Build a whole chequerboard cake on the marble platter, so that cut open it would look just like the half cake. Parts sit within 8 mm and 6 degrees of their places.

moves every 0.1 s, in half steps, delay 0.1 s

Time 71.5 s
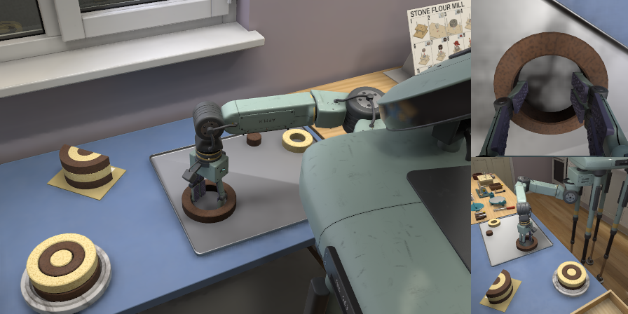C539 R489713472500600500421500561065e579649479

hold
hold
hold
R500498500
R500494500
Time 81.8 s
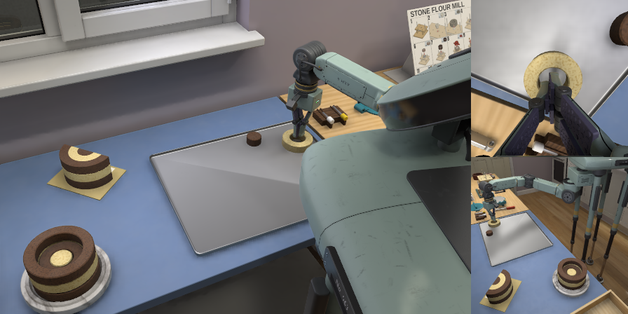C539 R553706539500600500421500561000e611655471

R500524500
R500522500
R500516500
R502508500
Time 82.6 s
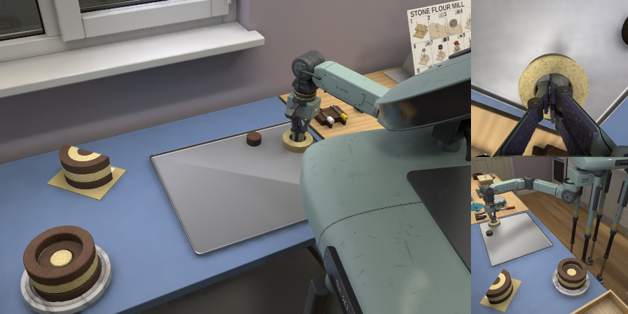C539 R553712539500600500421500561003e611657471

hold
hold
R500498500
R500494500
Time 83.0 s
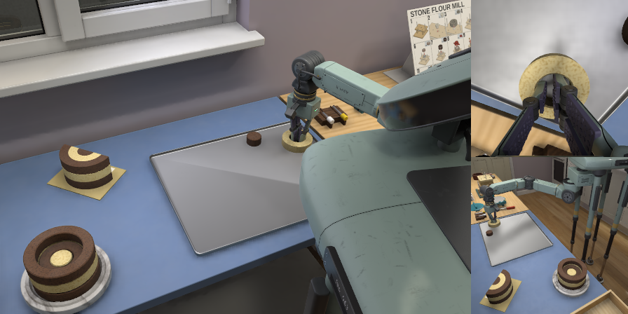C539 R553712539500600500421500561009e611657471

R500484500
R500476500
R498460498
R494450494
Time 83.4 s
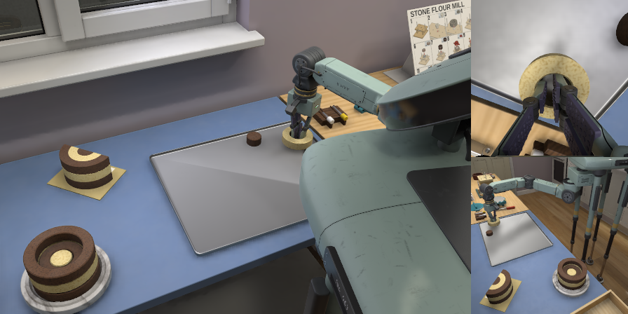C539 R553708539500600500421500561009e611656471

R481450481
R469464469
R469480471
R477490479
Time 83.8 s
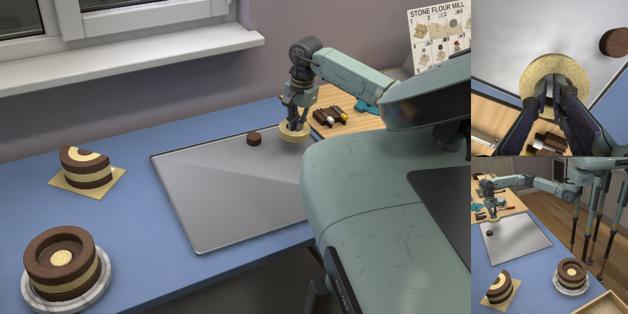C539 R549699535500600501421500561009e610651470

R489496488
hold
hold
hold
R485498489
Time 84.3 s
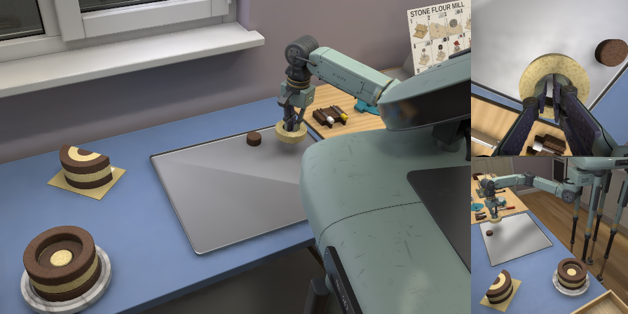C539 R547698533500600500421500561009e610650470

R471496473
R450492452
R435490437
R425490427
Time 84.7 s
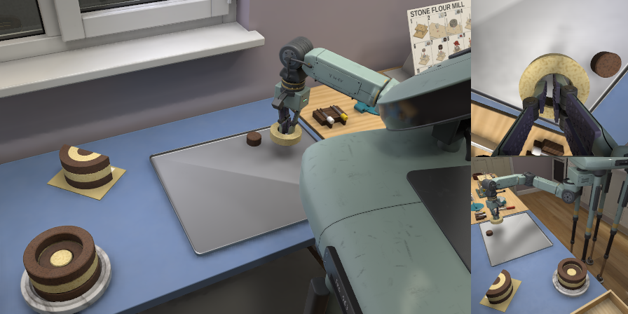C539 R541697528500600500421500561009e609649470

R418488424
R418488424
R416486420
R420488422
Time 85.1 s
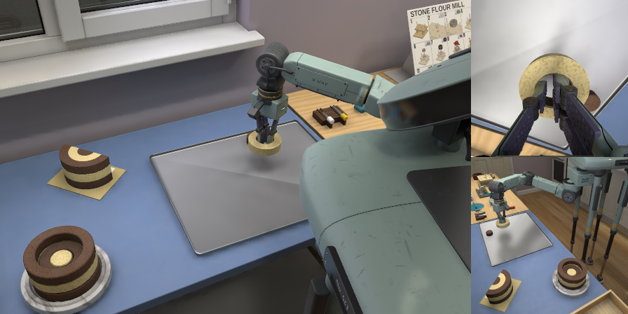C539 R524695512500600501421500561009e604646472

R418488422e451494514
R418488422
R416488422
R416488422
